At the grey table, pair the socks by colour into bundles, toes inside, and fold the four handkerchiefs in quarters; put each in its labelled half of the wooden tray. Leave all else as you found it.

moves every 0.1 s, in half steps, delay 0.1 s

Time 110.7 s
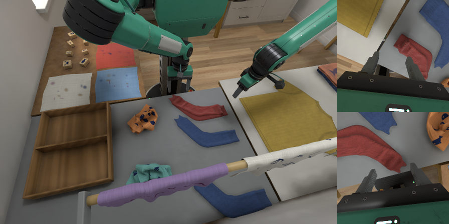C558 R520656378502599483401500489080e464544339 L590643365495600508418500443064e662546404

R497516505494476498500e480542491 L517498504505482503500
R496516502494476498504e474550492 L515500506505482503503
R496516502494478498500e471550492 L515500506505482503500
R496514502494480498500e469552496 L518498505505480503503
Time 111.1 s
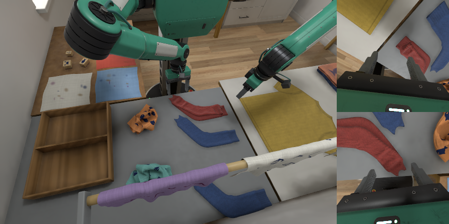C558 R519660378506598479405500470084e460553337 L594644366490599511426500432070e667548409

R498516503492480497500e468552497 L519500508504480505500e525524527
R498516503492480497503e470550498 L517500507504480505503e530536530
R498516503492480497500e466550501 L522502508505478506500e527532531
R498516503493480495500e462548503 L523504506507474507504
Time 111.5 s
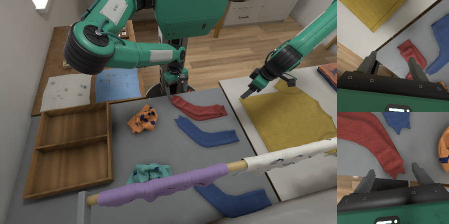C558 R519664379513596475411500454087e454565336 L599644367484598512440500420076e672552415

R496516502493480495500 L522506508508472510500
R496516502492480494503e458546508 L523506509506472512503
R498516503492480494500e447562514 L525508510506472512500
R498518503493482495500e452552513 L523508509505472513503
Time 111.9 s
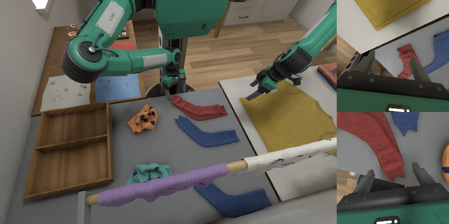C558 R519668379520594473420500440090e446575337 L605646368473595513458500409083e677557423

R497516501493484495500e464538514 L523508509505470513500
R499516502493484495500e468530512 L523510509505470513503
R498516503496486495500e474524513 L522508508503472514500
R496516502496490495500e474524513 L520510509503474514500
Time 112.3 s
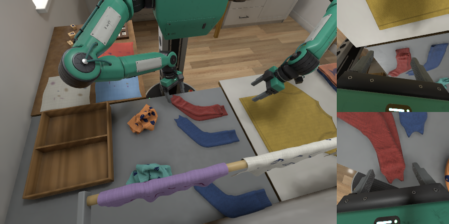C558 R519671379527592472427500431090e438585340 L609648370462592510477500403089e681561433

R498512503497494498500e477522509 L517508507503476514500
R499512502498496499500e482522509 L515506506501476513500
R499512502e483522510 L514504505501478513500
R499510502e485524511 L513504506501480513503
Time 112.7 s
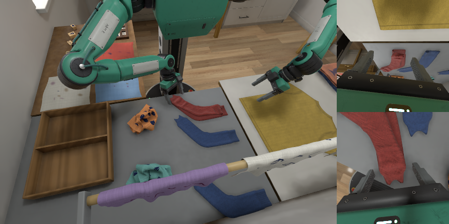C558 R518675379530591472431500427090e433590342 L614650371450586501498500400089e685565443

R497510501e486520510 L511504505499482512500
R497510501e486518510 L511504505498482511500
R499508502e488520511 L511504502498482511500
R499508502e488520511 L509504504499484512500
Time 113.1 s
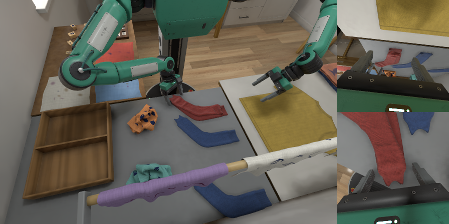C558 R518677379530591471431500427090e430595344 L617651372442581493513500401092e686568451

R499508502 L508504503498486511500
R499506502 L505504503499486509500
R499504502 L502500504
L501498503499498502500
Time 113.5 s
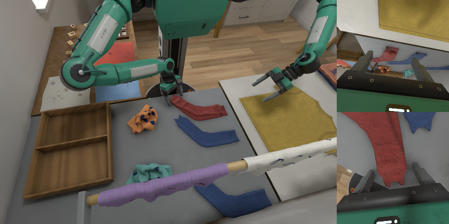C558 R519679379530591472431500427090e428599346 L619652372438577486523500403092e687571457

hold
hold
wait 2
L497496501
L496496499
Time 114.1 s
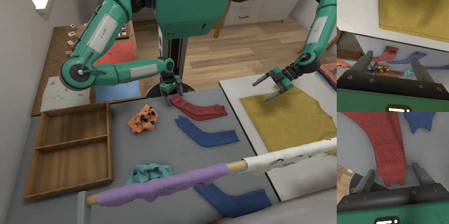C558 R519679379531591472431501427090e428599346 L619652373437577485524500403092e687571458

hold
hold
hold
R497500501499500502490
hold
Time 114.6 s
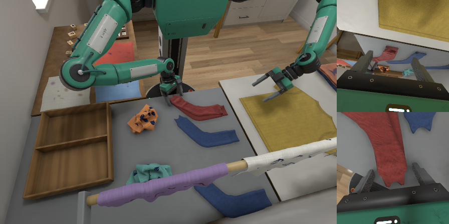C558 R519679379531591472431501427090e428599346 L619652372437577485524500403092e687571457

hold
R497500501
R497500501500500500489
hold
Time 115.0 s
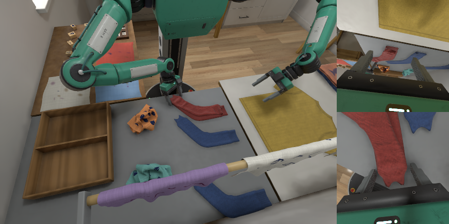C558 R519679379530591472431500427071e428599346 L619652372437576485524500403092e687571458

R497500501498500499497
hold
R497500501499500502490
hold
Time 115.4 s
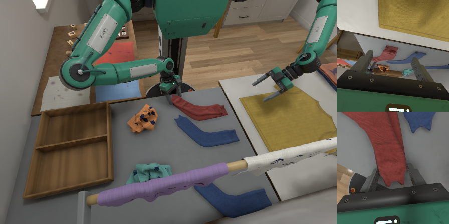C558 R518679379531591472431501427058e428599346 L619652372437577485524500403092e687571458

hold
hold
R498500499500500500490
hold
R499500502500500500497
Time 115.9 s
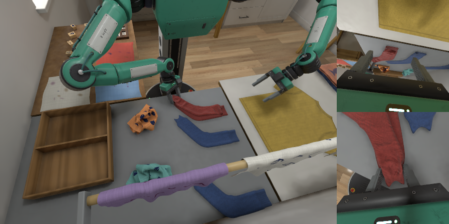C558 R518679379531591472432500427047e428598346 L619652372437577485524500403092e687571458

R499500502
R499500502498500499490
hold
hold
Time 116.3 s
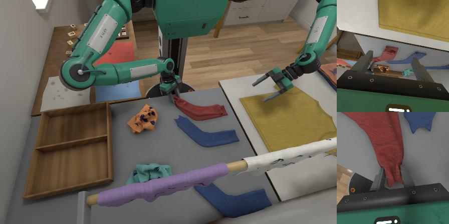C558 R519679379531591472432500427034e428599346 L619652372437577485524500403092e687571457

hold
R497500501500500500490
hold
R497500501500500500497
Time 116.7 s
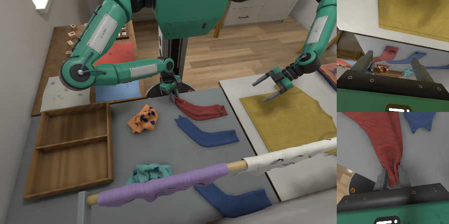C558 R519679379531591472432501427025e428599346 L619652372437577485524500403092e687571458

hold
hold
hold
R499500502499500502490
hold
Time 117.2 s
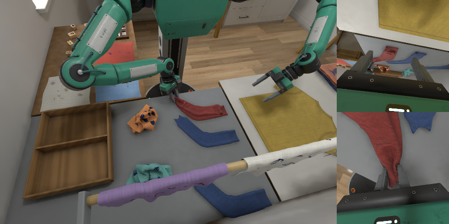C558 R518679379531591472432501427014e428599346 L619652372437577485524500403092e687571458

R499500502500500500497
hold
R497500501500500500495
R497500501500500500495
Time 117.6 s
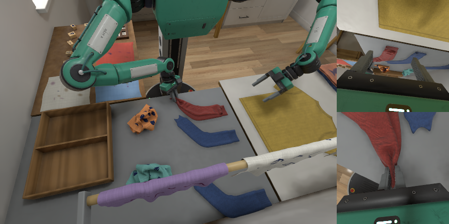C558 R519679379530591471432500427010e428599346 L619652372437577485524500403092e687571458

hold
R499500502
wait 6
R502484497507498507500
R506470495514496515500
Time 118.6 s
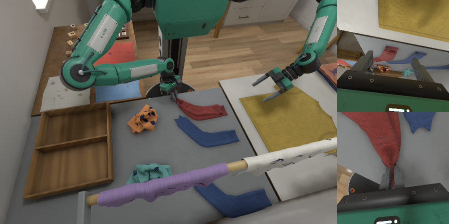C558 R518679379530591471432500427008e428599346 L619652372437577485524500403092e687571458

R510466492518496517500
R511468491518494520500
R512470489519492522500 L498498503
R512470489520490524500
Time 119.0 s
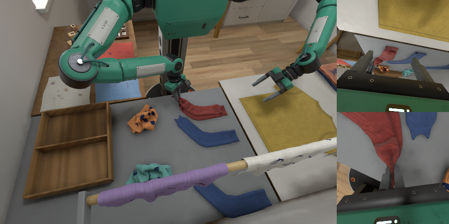C558 R521672377519597484434500425008e435587341 L619652372437577485524500403092e687571458

R515472486522488525500
R519474484521486526500
R519480484521486526500
R519486484520486528500
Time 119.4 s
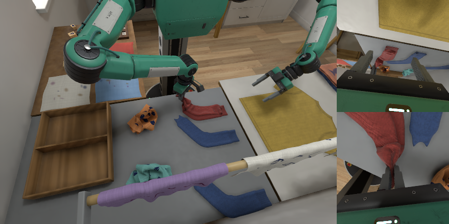C558 R525666374500600499442500419008e447576337 L619652372437577485524500403092e687571458

R520492485520486528500
R522496486520486528500
R522498486517486529500
R525500485516486530500
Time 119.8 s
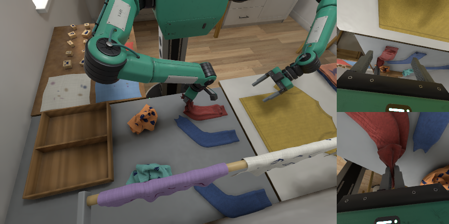C558 R530664370475596514452501412008e461573335 L619652372437577485524500403092e687571458

R527500485514488529500
R527500485512488528500
R525502485511488527500
R523504487510488524500
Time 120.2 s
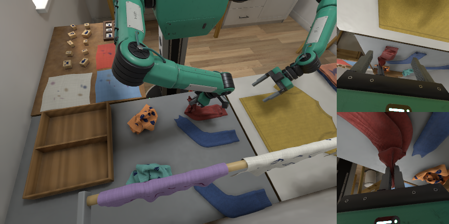C558 R536665367455587520460500408007e479576336 L619652372437577485524500403092e687571458

R524506490509488523500
R524510490507488522500
R523516491507490522500
R523522491506490519500
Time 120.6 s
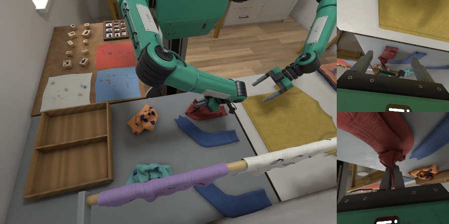C558 R543667364436574521469500405007e494581340 L619652372437577485524500403092e687571458

R523524491506490516500
R521524495504492515500
R511514498502494508500
R503504499
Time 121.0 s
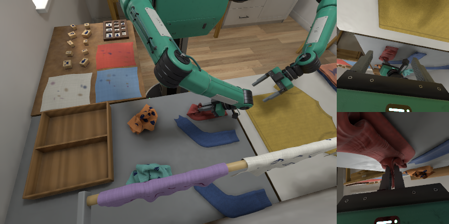C558 R548672362426564520475501403007e507589345 L619652372437577485524500403092e687571458

R497500501
hold
hold
hold
R503506499501500503500
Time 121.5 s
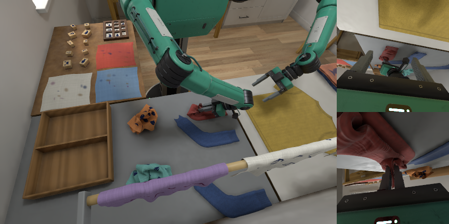C558 R548672362426564519476501403007e508589346 L619652372437577485524500403092e687571458

R507512500501500506500
R507512500
R506508499501500503505
R504504498
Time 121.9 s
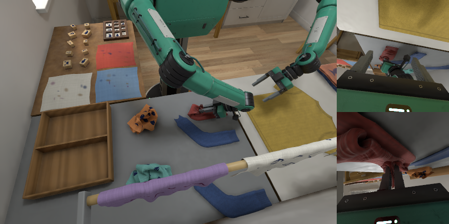C558 R550674362424562520475501403007e511592348 L619652372437577485524500403092e687571458

R503502499500500500515
R502500501
R502498501498500499520
R502498501
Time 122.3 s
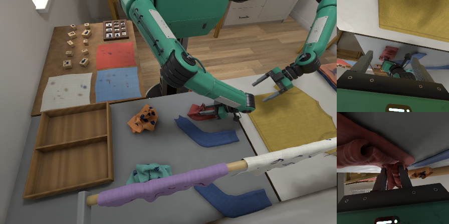C558 R551675361423561520475501403028e513593349 L619652372437577485524500403092e687571458

R503498499500500500523
R506496499
R507494500500500500516
R507490500
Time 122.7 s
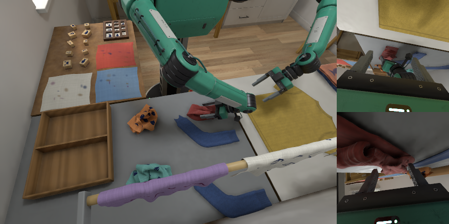C558 R552675361423561520475500403071e514593350 L619652372437577485524500403092e687571458

R508488498
R509480497499500494500
R512468496498502489503e498468492
R512456496494506484500e482454483
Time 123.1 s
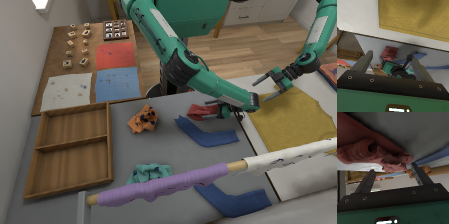C558 R555672360424562520475500403084e515591350 L619652372437576485524500403092e687571458

R511448495493508478500
R505448496493508475500
R499452497491510477500
R489454498491512477500
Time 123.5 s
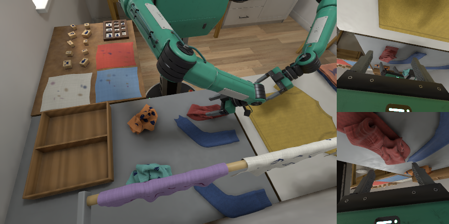C558 R558662359436574520470500404087e508581345 L619652372437576485524500403092e687571458

R480458498491514477503
R466460496491516477500
R454460493490518476500
R442462492489520478500
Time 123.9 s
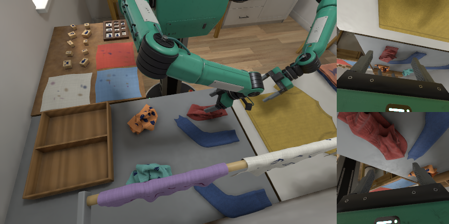C558 R554653358452585521461500408090e493571339 L619652372437576485524500403092e687571458

R432464492489520478500
R424464491485522475500e379460497
R424468491486522478500
R451480498492514487500
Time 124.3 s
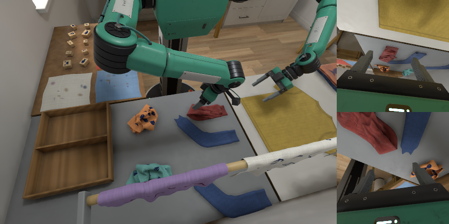C558 R539645355472594518446500416090e466562335 L619652372437576485524500403092e687571458

hold
R500498500
hold
hold
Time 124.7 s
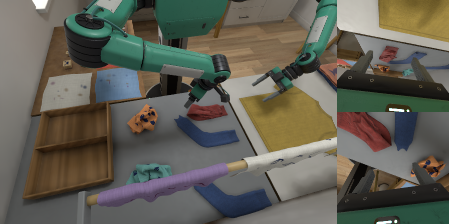C558 R533642355479596516441500419090e456560336 L619652372437576485524500403092e687571458

hold
R494498501
R493498500
hold
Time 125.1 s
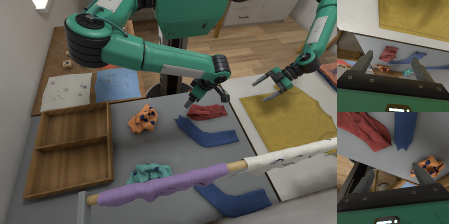C558 R533642355479596516441500419090e456560336 L619652372437577485524500403092e687571458

hold
R465492495495504494500 L461510493
R430486486491506489500 L426520488501500498500
R416484481492506487500 L413522486e489510424
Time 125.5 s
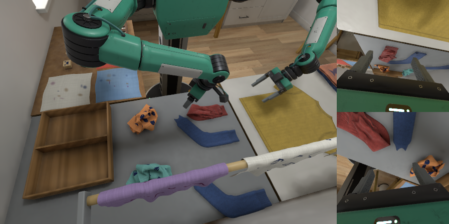C558 R532642354479597515441500419090e452559337 L618653372437576485524500403092e687571455

R419486481491506489500e404488531 L420522486499500497500e485514429
R425486482491506492500e406492535 L430524488499500497500
R428486485493506493500e408498539 L436524490499500497500
R425488482493508493500e412502544 L444524490499498497500
